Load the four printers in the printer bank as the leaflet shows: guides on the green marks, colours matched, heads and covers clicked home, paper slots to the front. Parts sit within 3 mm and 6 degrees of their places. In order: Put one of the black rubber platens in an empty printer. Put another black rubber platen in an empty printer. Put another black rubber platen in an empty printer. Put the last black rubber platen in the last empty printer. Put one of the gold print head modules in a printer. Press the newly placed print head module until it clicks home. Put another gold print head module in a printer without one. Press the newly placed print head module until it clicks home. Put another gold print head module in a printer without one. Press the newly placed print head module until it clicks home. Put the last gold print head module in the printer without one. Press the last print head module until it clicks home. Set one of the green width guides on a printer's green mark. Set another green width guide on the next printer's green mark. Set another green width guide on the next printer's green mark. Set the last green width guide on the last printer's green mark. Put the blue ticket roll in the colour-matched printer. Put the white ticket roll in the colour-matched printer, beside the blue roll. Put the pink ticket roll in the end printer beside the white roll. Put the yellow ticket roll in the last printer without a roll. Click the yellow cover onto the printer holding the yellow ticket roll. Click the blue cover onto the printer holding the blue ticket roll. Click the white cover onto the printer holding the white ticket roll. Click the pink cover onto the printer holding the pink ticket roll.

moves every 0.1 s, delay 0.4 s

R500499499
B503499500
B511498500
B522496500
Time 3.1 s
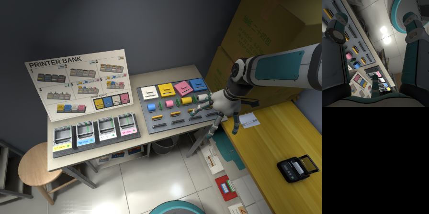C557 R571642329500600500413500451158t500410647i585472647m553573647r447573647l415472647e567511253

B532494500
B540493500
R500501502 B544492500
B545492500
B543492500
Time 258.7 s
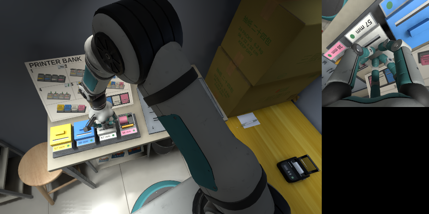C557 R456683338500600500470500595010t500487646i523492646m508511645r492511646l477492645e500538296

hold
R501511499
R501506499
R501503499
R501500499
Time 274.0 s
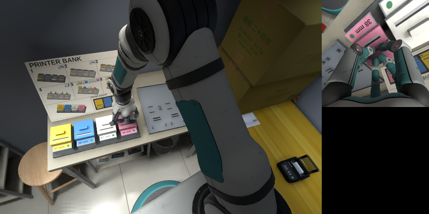C557 R479683345501600500470500595009t500486646i523492646m506510646r493510645l477492646e511534302

Rm500500499r500500499
Rt500500499i500500499m500500499r500500499l500500499
Rt500499499i500500499r500500499l499499499
Rt500495500i504498500m503503500r497504500l496498500
Rt500489501i509497500m509511500r491511500l492497501
Rm509511500l493498501
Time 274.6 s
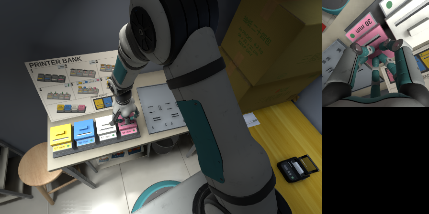C557 R479682345501600501470500595014t500484646i525492646m508512646r492512646l475492646e511533301

Ri504499500m506508500
Rm502503501r498503501l499500500
Rt500499500i498500501l501501500
R501497500i498501501l502501500
R501492500i497501500l503501500
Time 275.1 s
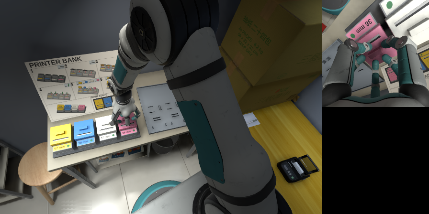C557 R479682345501600500470500595036t500474647i533489646m515521646r485521646l468489647e511533301

R501485499i497501500l503501500
R501478499i497501500l503501500
R501474500i497501500l503501500
R502474500i497501500
R502478500499500501500
R501483499
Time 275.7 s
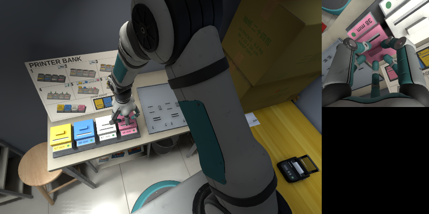C557 R479679345501600500470500595040t500472647i531490647m516523647r484523647l470490647e512531300

R501490500
R501496500
hold
hold
hold
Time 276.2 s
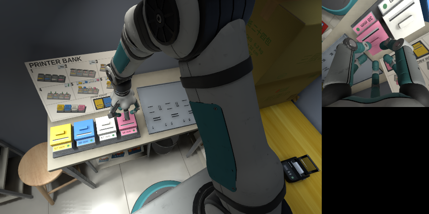C557 R479668345500600500470500595040t500472647i527491647m516523647r484523647l473491647e516524295

hold
hold
hold
hold
hold
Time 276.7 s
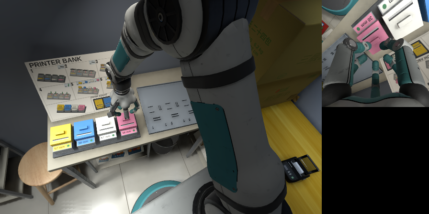C557 R479666345500600500470500595040t500472647i527491647m516523647r484523647l473491647e517524294

hold
hold
hold
hold
hold
